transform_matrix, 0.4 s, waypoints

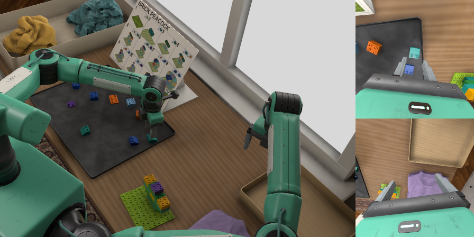R 624 -417 279, 0 0 -100, 0 -100 0, 110. L 635 10 67, 0 0 -100, -53 -85 0, 43. Camera -204 -578 1225, 60 34 -73, 58 -81 10
right matrix: 1.000 -0.001 -0.005 0.624 -0.001 -1.000 0.001 -0.417 -0.005 -0.001 -1.000 0.279; gripper: 0.110
left matrix: 0.847 -0.532 -0.002 0.635 -0.532 -0.847 0.003 0.010 -0.003 -0.001 -1.000 0.067; gripper: 0.043

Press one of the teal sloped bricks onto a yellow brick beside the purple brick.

right matrix: 1.000 -0.001 -0.005 0.623 -0.001 -1.000 0.000 -0.417 -0.005 0.000 -1.000 0.278
left matrix: 0.851 -0.524 0.000 0.636 -0.524 -0.851 0.003 0.011 -0.002 -0.002 -1.000 0.057
